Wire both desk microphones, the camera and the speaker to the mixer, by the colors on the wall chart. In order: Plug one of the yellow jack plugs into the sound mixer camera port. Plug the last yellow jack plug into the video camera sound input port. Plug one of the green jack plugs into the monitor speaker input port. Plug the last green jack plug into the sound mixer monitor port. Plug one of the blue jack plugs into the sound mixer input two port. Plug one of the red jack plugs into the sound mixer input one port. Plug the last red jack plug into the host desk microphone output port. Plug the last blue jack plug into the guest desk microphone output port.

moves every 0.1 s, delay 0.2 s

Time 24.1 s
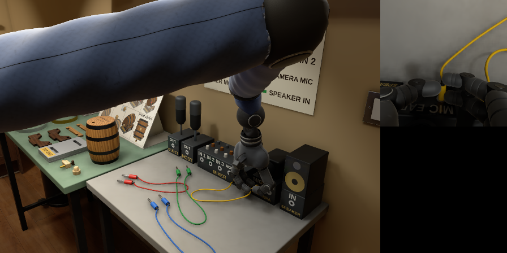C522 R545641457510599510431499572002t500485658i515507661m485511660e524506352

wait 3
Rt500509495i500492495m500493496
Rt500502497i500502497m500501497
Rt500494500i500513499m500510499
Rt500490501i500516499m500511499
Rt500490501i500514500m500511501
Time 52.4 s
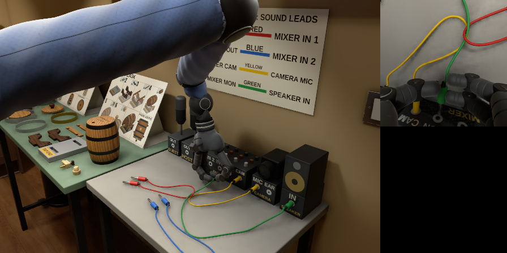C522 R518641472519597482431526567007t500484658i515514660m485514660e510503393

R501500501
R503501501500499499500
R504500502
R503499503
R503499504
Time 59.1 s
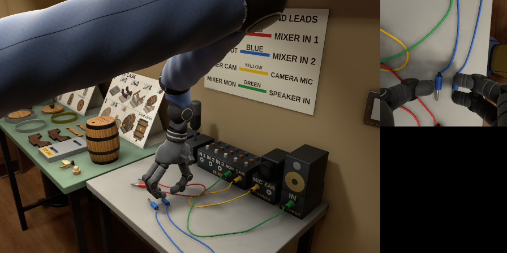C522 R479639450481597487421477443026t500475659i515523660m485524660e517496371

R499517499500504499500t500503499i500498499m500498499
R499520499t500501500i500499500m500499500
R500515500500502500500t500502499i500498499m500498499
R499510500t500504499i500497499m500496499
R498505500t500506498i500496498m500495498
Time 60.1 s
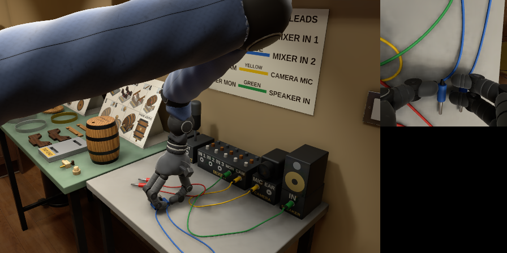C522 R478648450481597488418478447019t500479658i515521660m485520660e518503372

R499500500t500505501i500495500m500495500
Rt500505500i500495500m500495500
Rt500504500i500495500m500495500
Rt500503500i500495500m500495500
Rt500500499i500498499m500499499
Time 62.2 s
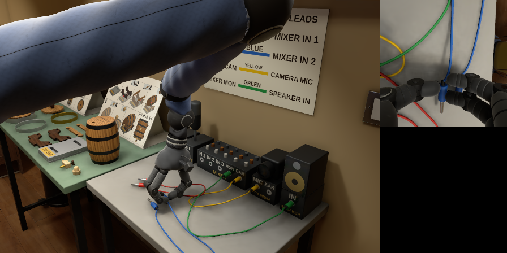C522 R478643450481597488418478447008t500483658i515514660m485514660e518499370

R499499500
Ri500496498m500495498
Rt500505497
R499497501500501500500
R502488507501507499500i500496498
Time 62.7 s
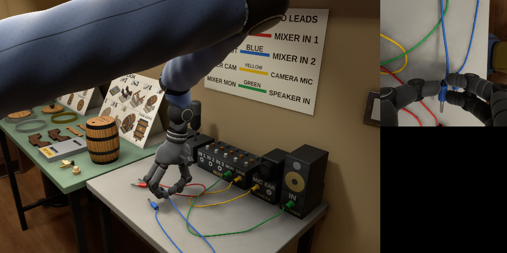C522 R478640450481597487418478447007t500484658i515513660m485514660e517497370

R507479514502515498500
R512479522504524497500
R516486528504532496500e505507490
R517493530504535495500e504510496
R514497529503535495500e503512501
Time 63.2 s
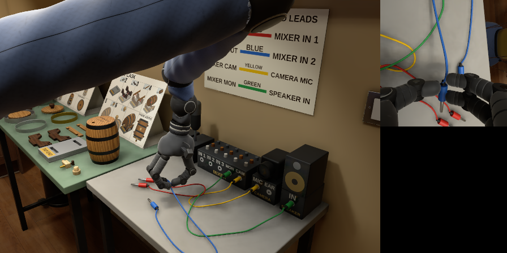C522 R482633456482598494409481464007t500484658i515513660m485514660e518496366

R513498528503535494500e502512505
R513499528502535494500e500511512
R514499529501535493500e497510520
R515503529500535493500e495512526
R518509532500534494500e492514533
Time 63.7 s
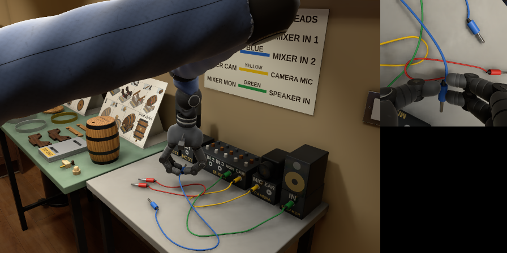C522 R491632472492599507404491527007t500484658i515513660m485514660e519501368

R520514533499531494500
R517517526499519496500
R511516517500507498500
R505510507
hold
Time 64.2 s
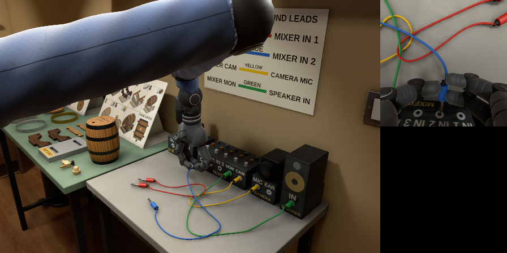C522 R501638487505600505432500573007t500484658i515513660m485514660e515508384

hold
hold
R499499500500500499500
hold
hold
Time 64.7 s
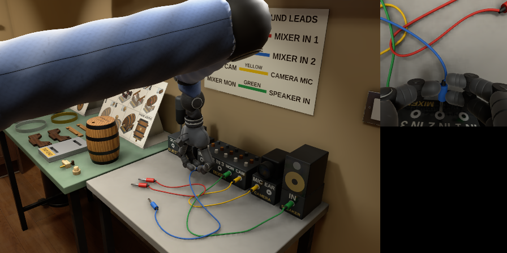C522 R503641489506600506432500574007t500484658i515512660m485514660e515510386

R501499500501499499500
R503500500502498498500
R503500501
R502499503
R503499505
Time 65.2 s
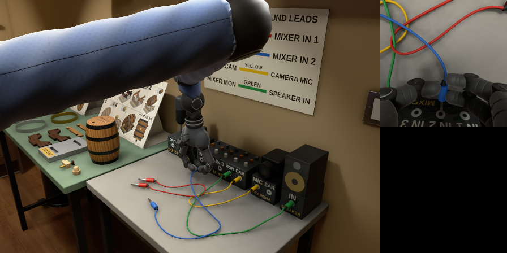C522 R504641489508599507432500573007t500484658i515512660m485514660e515510385

R504499505
R504499505
R503499504
hold
hold
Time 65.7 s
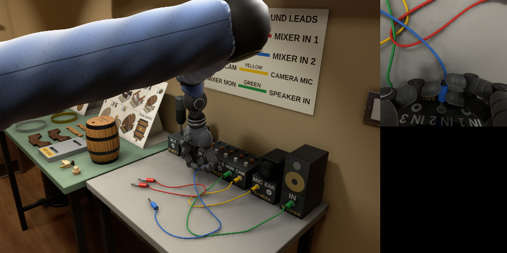C522 R507641491508599508431500573007t500484658i515512660m485514660e515510386

hold
hold
hold
R501499501501500499500t500508496i500494497m500493497
R502499502t500509495m500492496
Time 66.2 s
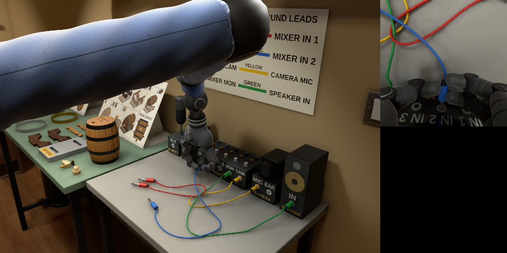C522 R507641492508599508431500573007t500484658i515512660m485514660e515510387

R502499503501499498500i500493497m500491496
R503499504501499498500t500509495
R506499507
R509499509e497501507
R510499511
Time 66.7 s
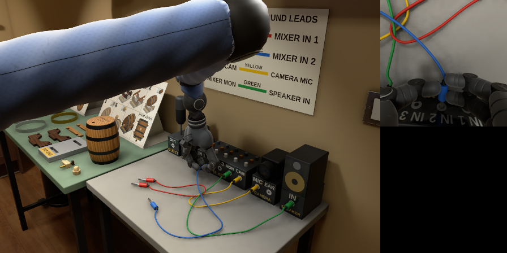C522 R508641492510599509430501572005t500485658i515510659m485514660e515510386

R511499512
R508499508
hold
R501499501
R499499499
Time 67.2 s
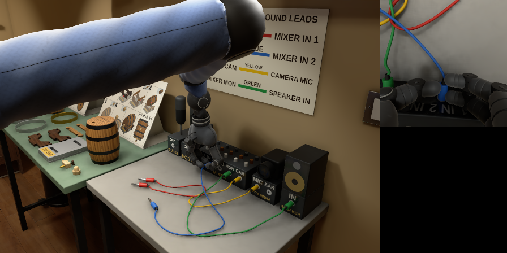C522 R511641496510599509430500572005t500484658i515510659m485514660e514510389

hold
R499499499
hold
hold
Rt500508496i500496498m500492496
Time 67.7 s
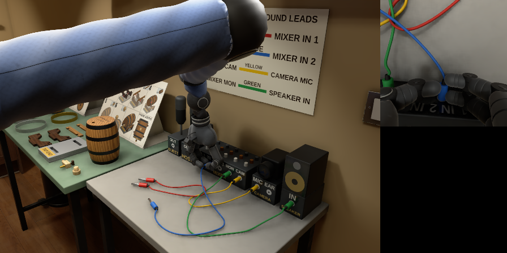C522 R511641495510599509430500572005t500485658i515511659m485514660e514510388

Rt500501498i500503499m500499498
Rt500493501i500510501m500507499
Rt500490502i500512501m500510500
Rt500490501i500511502m500510501
R498499500t500495500i500505501m500505501
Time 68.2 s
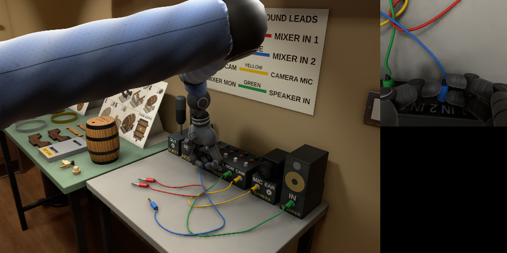C522 R511641495510599509430500572009t500483658i515514659m485515660e514510388

Rt500499499
hold
hold
hold
R494486496500498500500
R488475491500495500500
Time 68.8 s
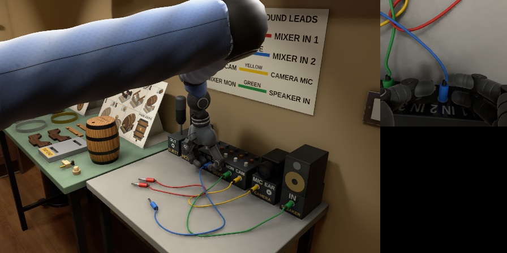C522 R511641495510599509430500572027t500475658i515524660m485524660e514510388

R480475488500484502500e503483484
R473484489500472503500e502486487
R472491492499466504500e501491492
R473496495498465504500e499493498
R476499496498465504500e497493503
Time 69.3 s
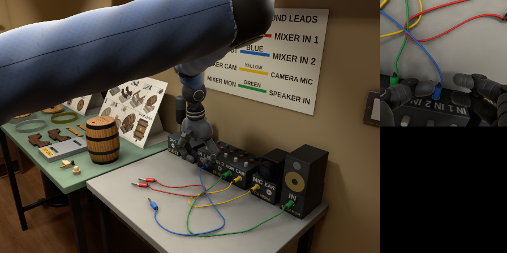C522 R503633491506599512416499554026t500475658i515524660m485524660e515503382

R477499497498465503500
R477498497498465503500
R477499497497465503500
R478499497496465503500e487489520
R478499498496465502500e483486524
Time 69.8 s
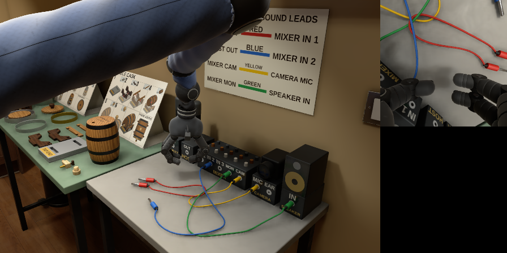C522 R490632489493599508401494492026t500475658i515524660m485524660e513498384

R477499499496466501500e481487527
R476499498496466501500e480487528
R475500497496465500500e477486530
R474502497496465500500e475487532
R471505497496466499500e478497531
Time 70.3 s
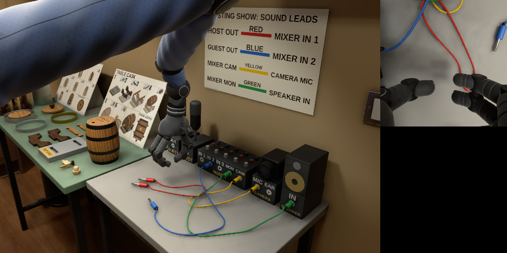C522 R479632487488599495425488434026t500475658i515524660m485524660e504490396

R471509497496467499500e483507529
R478515497497476499500
R488517499498486499500
R495511499499494500500
R497503500500498500500
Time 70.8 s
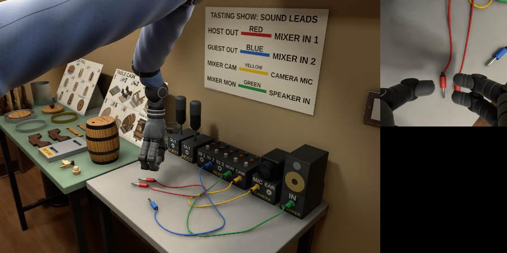C522 R466637485495599484474483405026t500475658i515524660m485524660e494488410

hold
hold
R499508499500499499500
R500516498500498499500
R499519498
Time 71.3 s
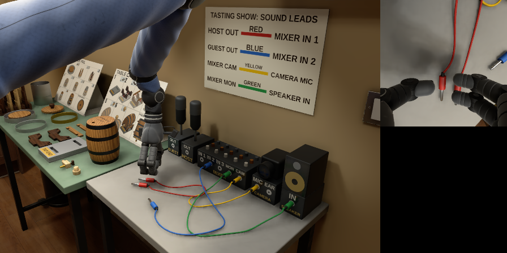C522 R465640485496598483479483404026t500475658i515524660m485524660e493489413

R499516500e507521502
R499511500e509521499
R499506499e509518497
Re505511499
hold
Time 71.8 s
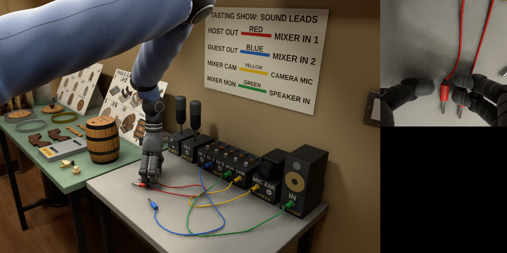C522 R465648485497598483481483403026t500475658i515524660m485524660e495497414

hold
hold
hold
R498500500t500506500i500495500m500496501
R498499500
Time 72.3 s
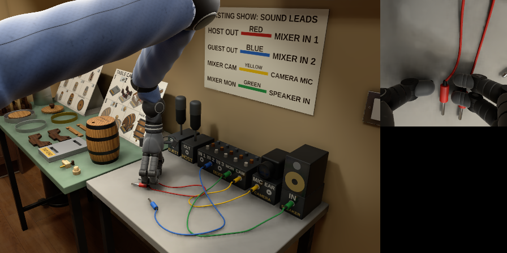C522 R465649484497598483481482403026t500475658i515524660m485523660e496499413

Ri500495499m500496500
Rt500503500i500495500m500495500
Rt500502500i500495500m500495500
Rt500503500i500495500m500495500
Rt500503500i500496500m500496500
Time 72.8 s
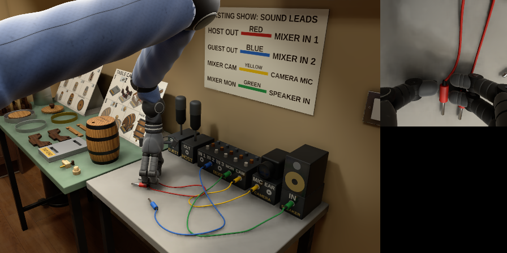C522 R465649484497598483481483403015t500481659i515518660m485518660e496499413

Rt500500499i500499500m500499500
Rt500502498i500497498m500497498
Rt500503498i500496498
Rm500497499
hold
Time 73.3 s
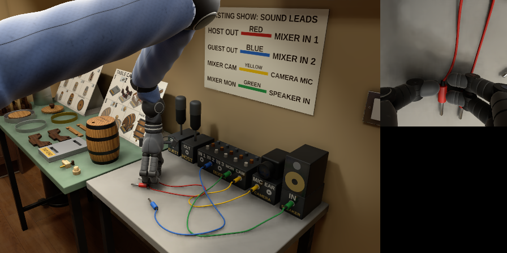C522 R465649484497599483481483403010t500482658i515514661m485514660e496499413

hold
hold
hold
hold
hold
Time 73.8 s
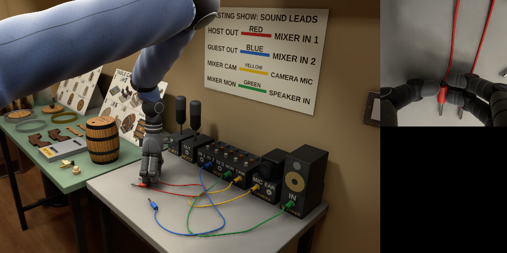C522 R465649484497599483481483403008t500483658i515513660m485513660e496499413

R499495500
R499491500
R499489500t500503499m500497499
R498488500t500504499
R498483500t500504498i500496498m500496498
R499480500t500505498
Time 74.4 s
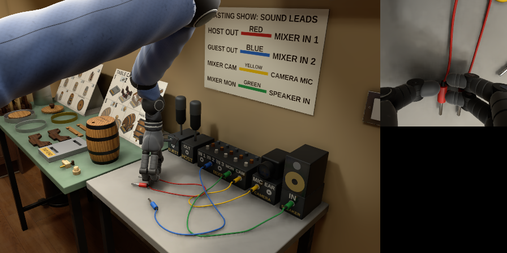C522 R465646484497599483481483403008t500483658i515513660m485513660e496498413

R499486500i500495498m500495498
Rt500506497
hold
R499499501
R499497500500501500500
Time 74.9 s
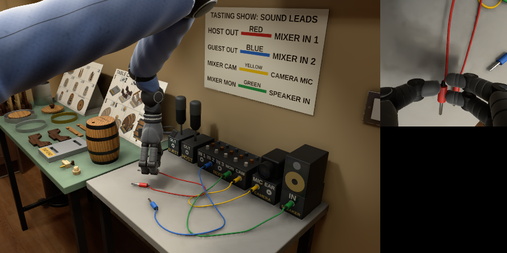C522 R465640484497599483481483403006t500484658i515512660m485513660e496493411

R501490501502508500500
R505484502503516499500
R510483502505525499500e516501477
R512486503506531498500
R514490504506534497500
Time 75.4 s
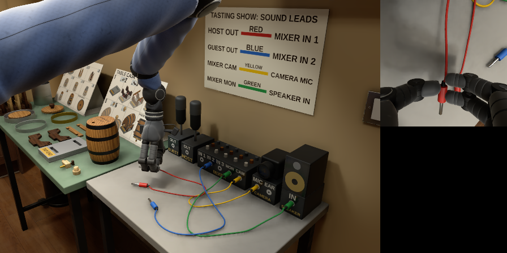C522 R466636485496599486470485406006t500484658i515512660m485513660e498493407

R514494505506534496500
R513497505505534495500
R512497505505534495500e508509491
R511498505504534494500
R511498504503534493500
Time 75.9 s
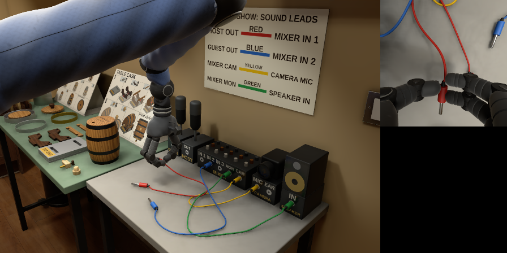C522 R474632487498600498421497439006t500484658i515511660m485513660e507497395

R511499505502535493500
R512500505502535493500e496507511
R512500506501534493500
R513500506499534493500e489505521
R513502507498534493500e481495528
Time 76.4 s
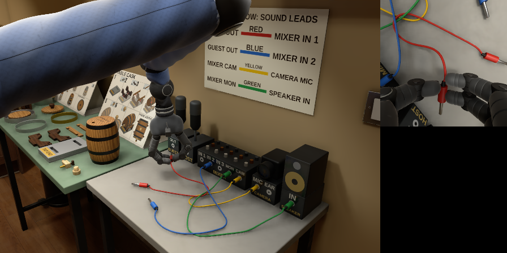C522 R481632490509600501400509499006t500484658i515511660m485513660e507500396

R513503508498534493500e477493532
R515506510497534493500e474496536
R517512511496531494500t500505498e477509535
R515515511498519496500e485516526
R512516509
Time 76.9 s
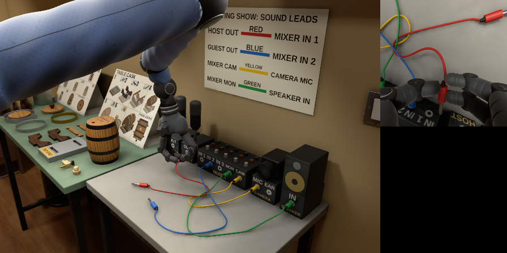C522 R489634494518598488421522557006t500484658i515511660m485513660e498498410

R506508504
hold
R498499500500500499500
Rt500504498
Ri500497499
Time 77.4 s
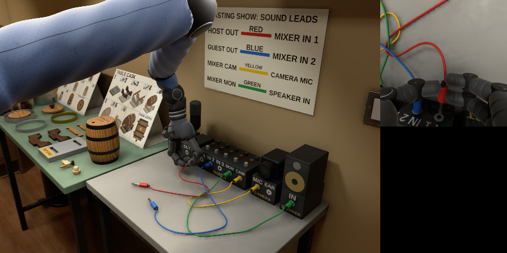C522 R495641497519597483433525569006t500484659i515511660m485513660e495503417

hold
hold
R501499500501499499500
R503500500501498498500
R504500501501499498500
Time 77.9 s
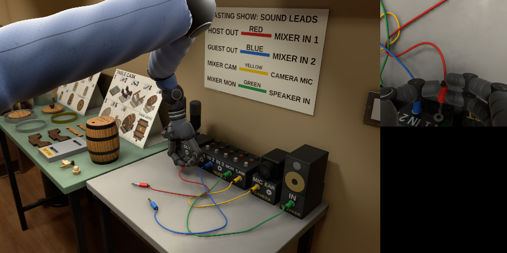C522 R495641497520597483433526569006t500484659i515511660m485513660e494503418

R503499503m500496498
R503499505
R503499505
R503498504
R503498504
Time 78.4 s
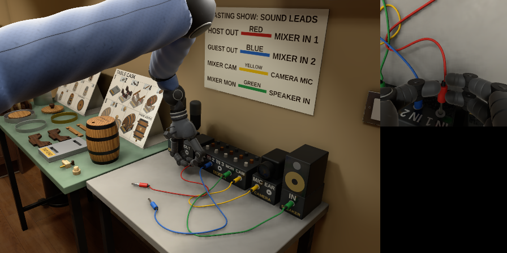C522 R498641499522596484432526569006t500484659i515511660m485513660e494504418

Ri500498498
hold
hold
R500499501502500498500t500506497i500495498m500494498
R501499502504500497500t500509495i500493496m500491496
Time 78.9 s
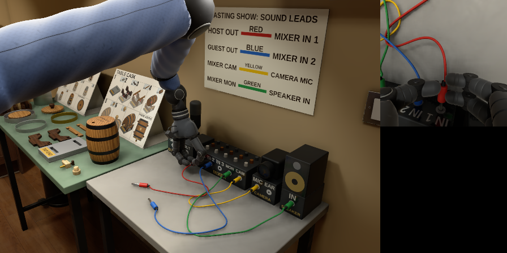C522 R499641500522596484432526569006t500484659i515512660m485513660e494504418

R502499503504500496500t500510494i500492496
R503499504504500496500m500490495
R506499506
R509499508501500498500
R510499510
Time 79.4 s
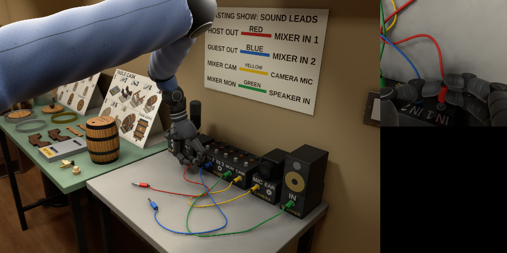C522 R500641501527596490434526570004t500484659i515509659m485513661e495504417

R511499511
R508499509
R505499505
R502499502
R500499500
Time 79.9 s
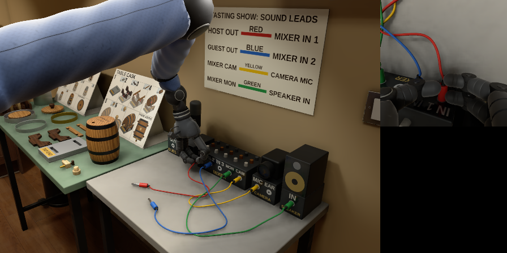C522 R503641503528596490434527570004t500484658i515509659m485513661e494505418

R499499499
hold
hold
Rt500508495i500496498m500492496
Rt500501498i500504500m500499498
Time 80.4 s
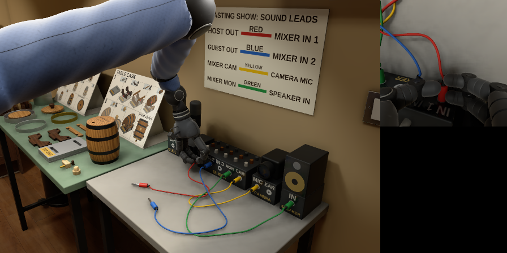C522 R503641503528596490434526570004t500484658i515509659m485513661e494504418

Rt500493501i500511501m500507499
Rt500490502i500514501m500510499
Rt500490502i500512501m500510500
Rt500495500i500506501m500505501
Rt500499499m500502500
hold
